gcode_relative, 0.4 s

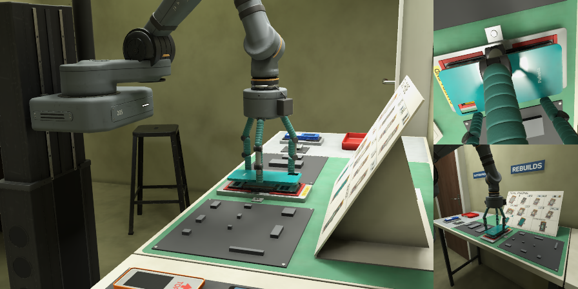R 505 42 41, 1 0 -100, -86 -51 -1, 107. Base. Camera 781 -1026 358, -34 91 -22, 94 34 -3

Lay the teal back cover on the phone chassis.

G91 G1 X0.2 Y-0.5 Z-1.2 A0.0 B0.0 C0.0 S104.2
